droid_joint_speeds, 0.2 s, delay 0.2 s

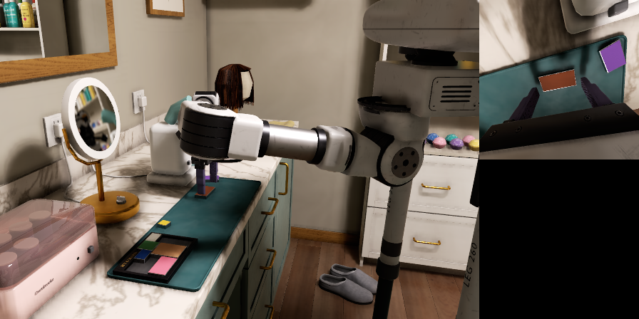R joints -12 100 90 109 80 86 107, 588 -322 36, 0 -1 -100, -39 -92 1, 82. Torso joints 530. Camera 612 737 444, -10 -95 -30, -99 10 1

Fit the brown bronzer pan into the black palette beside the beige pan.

[0.00, -0.03, 0.05, 0.00, 0.05, -0.03, 0.03, 0.25, 0.000]
